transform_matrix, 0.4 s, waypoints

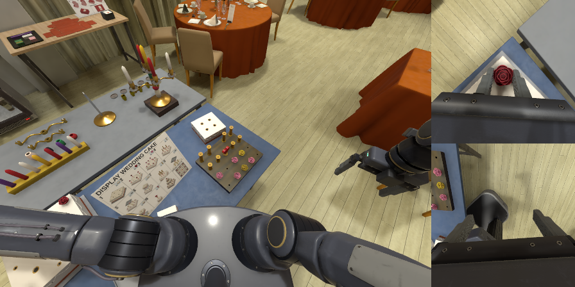R 198 -436 381, 0 0 -100, -57 -82 0, 110. L 77 849 83, 1 35 -94, 100 -3 0, 34. Base. Head -1 56. Camera 41 -1 830, 56 -1 -83, -3 -100 0
right matrix: 0.821 -0.571 0.001 0.198 -0.571 -0.821 -0.001 -0.436 0.001 0.000 -1.000 0.381; gripper: 0.110
left matrix: 0.023 1.000 0.012 0.077 0.937 -0.026 0.348 0.849 0.348 0.003 -0.938 0.083; gripper: 0.034
base: 0.000 0.000 0.000
head: -0.026 0.977

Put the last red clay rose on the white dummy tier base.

right matrix: 0.821 -0.571 0.000 0.198 -0.571 -0.821 0.000 -0.436 0.000 0.000 -1.000 0.382
left matrix: 0.023 1.000 0.011 0.077 0.940 -0.026 0.339 0.849 0.339 0.003 -0.941 0.083; gripper: 0.049
